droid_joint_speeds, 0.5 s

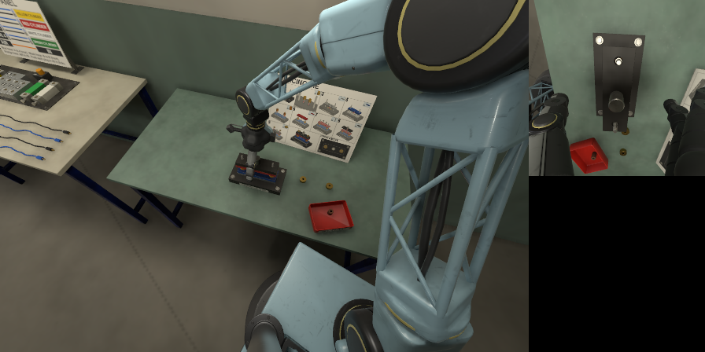R joints -39 30 23 110 -17 43 57, 391 517 150, 0 0 -100, 97 26 0, 152, tips 0 -91 176, 30 121 160, 0 89 178, -30 125 157. Torso joints 485. Camera -3 239 821, 43 27 -86, 53 -85 0

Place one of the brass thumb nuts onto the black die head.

[0.04, -0.08, 0.03, -0.02, 0.05, 0.10, -0.06, 0.10, 0.000, 0.024, 0.001, 0.000, -0.003, 0.003, 0.000, -0.025, 0.001, 0.000, 0.000, 0.000, 0.000]
